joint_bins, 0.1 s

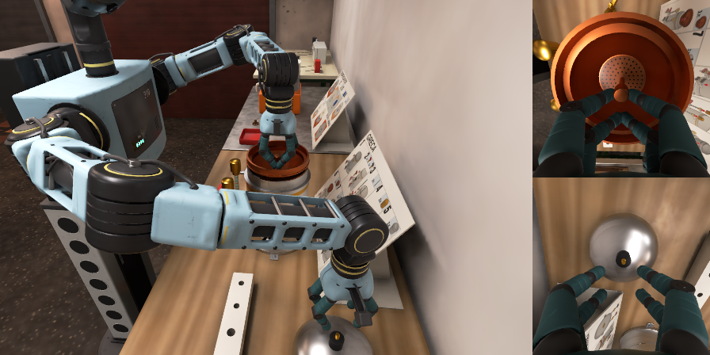R joints 98 39 -117 63 -74 73 10, 590 -316 120, 1 0 -100, -99 -16 -1, 41, tips 19 -29 131, 19 28 131, -19 29 131, -19 -29 131. L joints 110 14 -99 87 -70 88 71, 452 -5 266, -2 0 -100, 100 -1 -2, 12, tips 19 14 130, 19 -14 130, -19 -4 130, -19 5 130. Torso joints 653. Base. Camera 492 -646 634, -9 83 -55, 100 10 -2

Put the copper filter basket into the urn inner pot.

128 128 128 128 128 128 128 93 128 128 128 128 128 128 128 128 128 128 128 128 127 128 127 128 127 127 128 0 128 128 128 128 128 128 128 128 128 128 128 128 128 128 128 128
